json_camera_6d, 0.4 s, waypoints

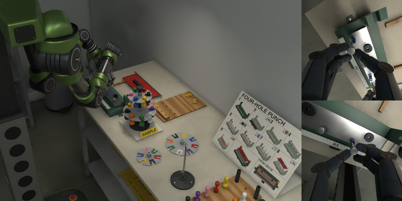R -248 -92 2004, 4 81 58, 88 25 -41, 6, tips 0 -10 145, 12 17 147, -12 10 145. L -326 -168 2109, -8 80 60, 100 5 8, 5, tips 0 12 145, 12 -14 147, -12 -7 145. Base. Camera 2038, 2 -81 -58
{"right": {"position": [-0.248, -0.092, 2.004], "rotation": [0.474, -0.525, 0.707, 0.880, 0.247, -0.407], "gripper": 0.006, "thumb": [0.000, -0.010, 0.145], "index": [0.012, 0.017, 0.147], "middle": [-0.012, 0.010, 0.145]}, "left": {"position": [-0.326, -0.168, 2.109], "rotation": [-0.032, -0.604, 0.796, 0.996, 0.046, 0.075], "gripper": 0.005, "thumb": [0.000, 0.012, 0.145], "index": [0.012, -0.014, 0.147], "middle": [-0.012, -0.007, 0.145]}, "base": [0.000, 0.000, 0.000]}

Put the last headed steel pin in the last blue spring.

{"right": {"position": [-0.247, -0.085, 2.005], "rotation": [0.474, -0.522, 0.709, 0.879, 0.232, -0.417], "gripper": 0.000, "thumb": [0.000, -0.007, 0.144], "index": [0.012, 0.009, 0.144], "middle": [-0.012, 0.010, 0.144]}, "left": {"position": [-0.324, -0.165, 2.113], "rotation": [-0.033, -0.594, 0.804, 0.997, 0.034, 0.065], "gripper": 0.000, "thumb": [0.000, 0.008, 0.144], "index": [0.012, -0.006, 0.144], "middle": [-0.012, -0.007, 0.145]}, "base": [0.000, 0.000, 0.000]}
